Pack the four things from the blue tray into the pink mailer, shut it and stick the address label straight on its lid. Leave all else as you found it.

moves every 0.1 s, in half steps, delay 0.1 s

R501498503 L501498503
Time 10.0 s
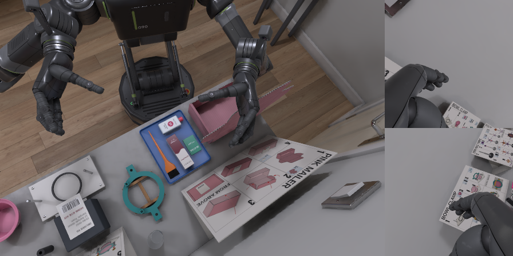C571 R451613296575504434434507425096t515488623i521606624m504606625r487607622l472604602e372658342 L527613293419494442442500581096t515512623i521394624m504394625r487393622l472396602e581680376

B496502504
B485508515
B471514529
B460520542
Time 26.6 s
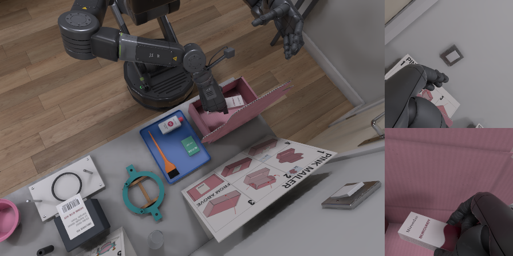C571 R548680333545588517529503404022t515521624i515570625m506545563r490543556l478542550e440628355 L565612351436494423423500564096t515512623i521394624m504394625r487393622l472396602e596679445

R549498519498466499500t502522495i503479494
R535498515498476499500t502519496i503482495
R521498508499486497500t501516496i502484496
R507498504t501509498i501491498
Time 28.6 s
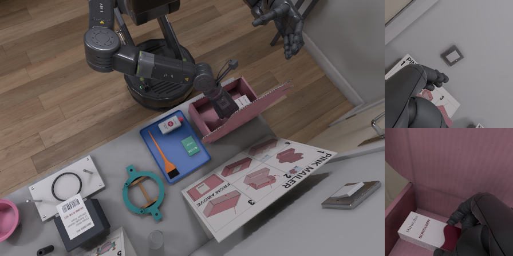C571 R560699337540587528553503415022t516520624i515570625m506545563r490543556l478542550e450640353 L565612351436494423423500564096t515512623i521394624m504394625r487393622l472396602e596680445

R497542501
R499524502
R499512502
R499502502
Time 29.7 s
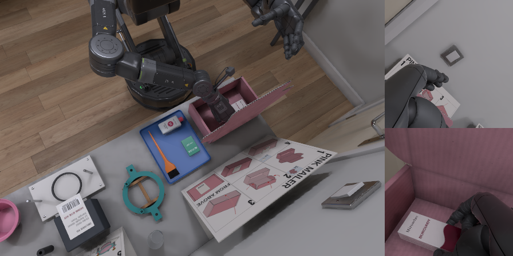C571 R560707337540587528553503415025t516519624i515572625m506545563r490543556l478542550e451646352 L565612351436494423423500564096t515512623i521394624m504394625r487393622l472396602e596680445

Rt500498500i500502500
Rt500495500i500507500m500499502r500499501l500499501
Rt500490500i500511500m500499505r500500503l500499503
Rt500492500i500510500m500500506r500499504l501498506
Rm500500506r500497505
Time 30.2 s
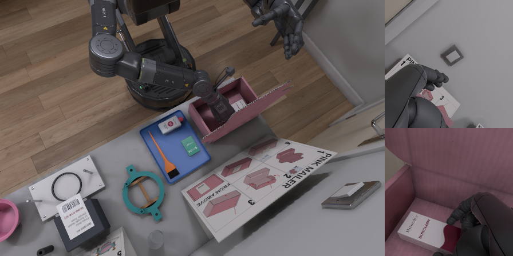C571 R560707337540587528553503415033t515513624i515579625m506544565r490543557l478541552e451646352 L565612351436494423423500564096t515512623i521394624m504394625r487393622l472396602e596680445

Rm500500506r500498506l500499502
Rm500499505l500500502
hold
Rr500500502
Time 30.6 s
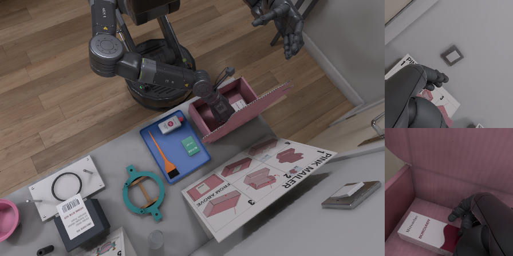C571 R560707337540587528553503415041t516508624i515584625m506544573r490540564l478539556e451646352 L565612351436494423423500564096t515512623i521394624m504394625r487393622l472396602e596680445

Rl500500502
R499496502
R497490501e502490501
R496470502l501500501
R493448500
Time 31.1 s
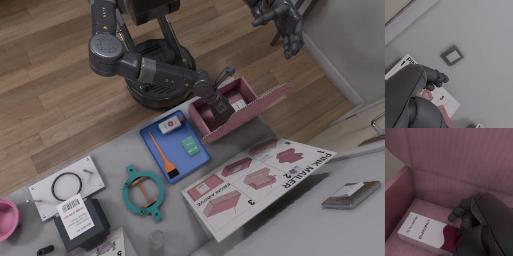C571 R560706337540587528553503415041t516508624i515584625m506543574r490540566l478539559e451645353 L565613351436494423423500564096t515512623i521394624m504394625r487393622l472396602e596680445

R487424499
R479408496e475456503
R462408493e460454503
R443422485502500501500
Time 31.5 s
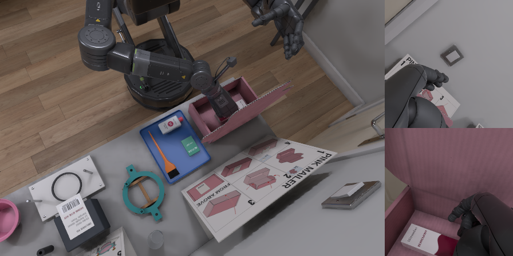C571 R557690336540587527553503415041t516508624i515584625m506543574r490540566l479539560e447638353 L565612351436494423423500564096t515512623i521394624m504394625r487393622l472396602e596680445

R419442479504500500500
R402462476504498500500
R390480475504498500500e400502505
R389492482504500500500
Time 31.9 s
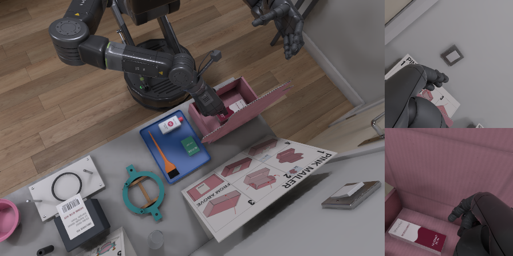C571 R540680332540587529553504415041t516508624i515584625m506543574r490540566l479539560e432633353 L565613351436494423423500564096t515512623i521394624m504394625r487393622l472396602e596680445

R386502485506500502500
R386510489506500502500
R389518489504500500500
R394526485504500500500
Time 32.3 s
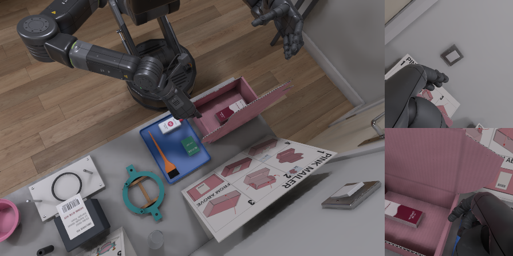C571 R517681330540586532552508415041t516508624i515584625m506543574r490540566l479539560e411636357 L565612351436495423423500564096t515512623i521394624m504394625r487393622l472396602e596680445

R409538475504500500500e437528524
R429550469504500500500e458524518
R457558468504500500500
R479560470
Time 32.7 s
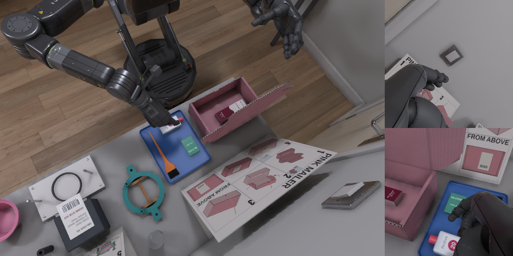C571 R499690324540585535552510415041t516508624i515584625m506543574r490540566l479539560e396642362 L564612351436495423423500564096t515512623i521394624m504394625r487393622l472396602e596679445

R497546479
R502528489
R504510498500500500500
hold
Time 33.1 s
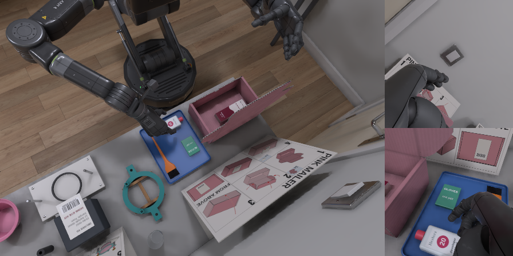C571 R498699320540584536552511416041t516508624i515584625m506543574r490540566l479539560e397646362 L565613351436495423423500564096t515512623i521394624m504394625r487393622l472396602e596680445

hold
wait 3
R503496502
hold
R502496504
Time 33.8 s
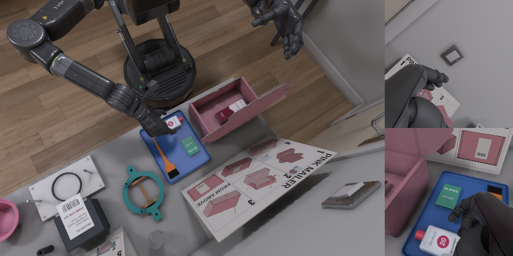C571 R498699320540584536552511416041t516508624i515584625m506543574r490540566l479539560e397647362 L564612351436495423423500564096t515512623i521394624m504394625r487393622l472396602e596680445

hold
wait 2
R500500500t499501500
R500504500501502498500
R500510500502504497500
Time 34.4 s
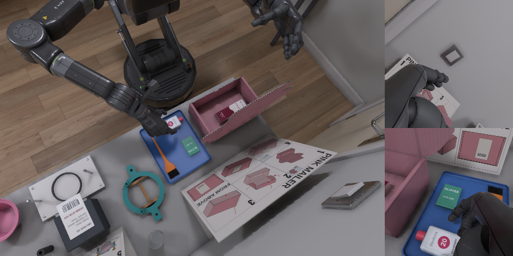C571 R498699320540584536552511416041t515508624i515584625m506543574r490540566l479539560e397647361 L564612351436495423423500564096t515512623i521394624m504394625r487393622l472396602e596680445

R500514500500504496500t500501500
R500520500
R499524502501500498500
R499524502
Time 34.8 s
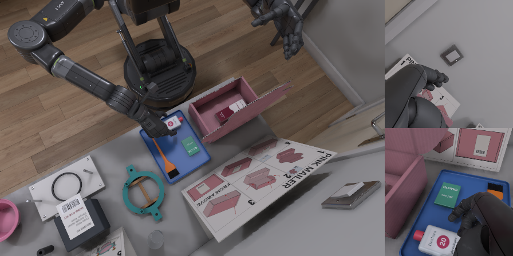C571 R498702320543583536551511415040t515509624i515584625m506543574r490540566l479539560e397648362 L564612351436495423423500564096t515512623i521394624m504394625r487393622l472396602e596680445

R501518503
R501512503
R501506503
R501502503
